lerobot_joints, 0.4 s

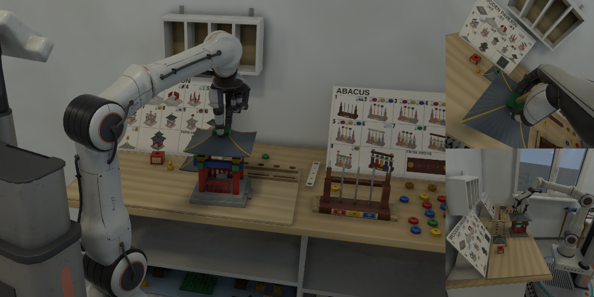R joints 8 -8 92 -2 76 -55, 563 10 231, 0 -1 -100, 93 37 0, 44, tips 22 34 177, 33 99 178, 9 99 178, -15 61 79, -31 59 72. Torso joints 185. Base. Camera -636 -694 751, 79 46 -39, 51 -86 1
{"j1.pos": 8.4, "j2.pos": -8.5, "j3.pos": 92.4, "j4.pos": -2.2, "j5.pos": 75.9, "j6.pos": -55.2, "grip.pos": 32, "thumb_x.pos": 21.6, "thumb_y.pos": 33.8, "thumb_z.pos": 176.5, "index_x.pos": 33.5, "index_y.pos": 99.4, "index_z.pos": 177.9, "middle_x.pos": 8.7, "middle_y.pos": 99.3, "middle_z.pos": 178.2, "ring_x.pos": -14.7, "ring_y.pos": 60.8, "ring_z.pos": 79.0, "little_x.pos": -31.4, "little_y.pos": 59.2, "little_z.pos": 71.7, "t1.pos": 184.9, "forward.pos": 0.0, "left.pos": 0.0, "turn_left.pos": 0.0}

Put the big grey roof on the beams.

{"j1.pos": 8.4, "j2.pos": -8.8, "j3.pos": 93.5, "j4.pos": -1.6, "j5.pos": 75.0, "j6.pos": -55.4, "grip.pos": 22, "thumb_x.pos": 23.7, "thumb_y.pos": 58.7, "thumb_z.pos": 170.4, "index_x.pos": 32.3, "index_y.pos": 88.0, "index_z.pos": 175.1, "middle_x.pos": 8.2, "middle_y.pos": 86.0, "middle_z.pos": 174.1, "ring_x.pos": -15.1, "ring_y.pos": 61.3, "ring_z.pos": 78.7, "little_x.pos": -30.6, "little_y.pos": 59.1, "little_z.pos": 71.7, "t1.pos": 185.0, "forward.pos": 0.0, "left.pos": 0.0, "turn_left.pos": 0.0}
